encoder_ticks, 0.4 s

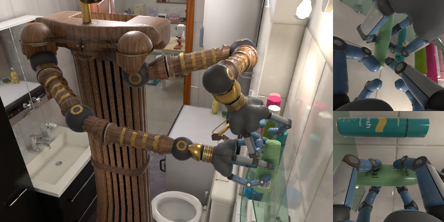R joints -48 76 -80 45 18 0 100, 360 813 107, -4 100 -5, 70 6 71, 47, tips 0 -36 177, 31 -2 177, -2 31 177, -33 3 177. L joints 107 103 -77 116 -109 116 -97, 339 796 191, -24 59 -77, -23 -81 -54, 14, tips 0 0 179, 34 0 132, 0 -34 132, -34 0 132. Torso joints 789. Camera 1080 697 713, -82 -26 -52, -30 96 0
1503,2918,1141,2560,2255,2049,3182,47,0,-36,177,31,-2,177,-2,31,177,-33,3,177,3262,3215,1176,3373,813,3365,944,14,0,0,179,34,0,132,0,-34,132,-34,0,132,789

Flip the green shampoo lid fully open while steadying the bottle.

1504,2916,1143,2562,2254,2048,3182,32,0,-21,170,10,8,166,9,12,168,-15,-11,168,3262,3209,1178,3359,800,3362,925,14,0,0,179,34,0,132,0,-33,133,-34,0,132,790
